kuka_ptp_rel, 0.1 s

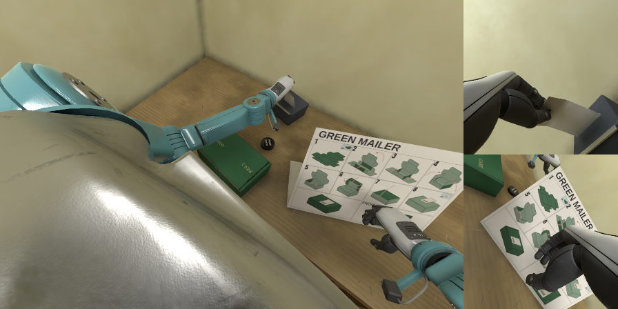R joints 54 56 -82 133 26 -61 41, 370 -149 176, 12 -10 -99, 74 67 2, 30, tips 15 24 125, 21 69 125, 4 70 125. L joints 20 23 -21 82 133 24 -120, 631 304 174, 71 24 -66, -70 10 -71, 0, tips 15 -41 124, 22 -51 126, 4 -53 125. Torso joints 417. Base. Head 45 60. Camera 83 47 657, 36 36 -86, 71 -71 0

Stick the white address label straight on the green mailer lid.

R: PTP_REL {A1 -0.09, A2 0.00, A3 -0.04, A4 -0.05, A5 -0.12, A6 0.08, A7 0.02}
R: GRIP(29.8)
L: PTP_REL {A1 -1.65, A2 0.51, A3 0.84, A4 3.46, A5 0.85, A6 1.19, A7 -1.51}
